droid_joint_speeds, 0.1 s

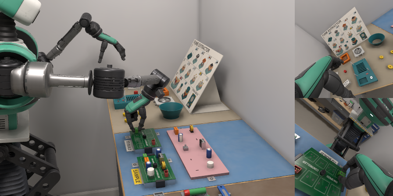R joints 91 18 -100 64 -60 98 54, 468 -70 39, -1 0 -100, -99 16 1, 2, tips 16 34 124, 17 56 126, 6 45 63, -10 43 56, -22 41 51. L joints 34 56 1 121 56 -98 25, 478 333 233, 0 0 -100, -100 0 0, 96, tips 15 12 123, 21 -106 124, 4 -106 125, -13 -107 122, -28 -104 102. Torso joints 234. Base. Camera 141 -1266 622, 28 89 -35, 95 -32 -4

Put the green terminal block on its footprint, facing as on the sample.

[0.01, 0.03, 0.00, 0.04, 0.00, 0.01, 0.01, 0.99, 0.000, -0.040, 0.010, 0.000, 0.050, 0.020, 0.000, 0.000, 0.000, 0.000, 0.000, 0.000, 0.000, 0.000, 0.000, 0.00, 0.00, 0.00, 0.00, 0.00, 0.00, 0.00, 0.00, 0.000, 0.000, 0.000, 0.000, 0.000, 0.000, 0.000, 0.000, 0.000, 0.000, 0.000, 0.000, 0.000, 0.000, 0.000, 0.000, 0.000, 0.000, 0.00]
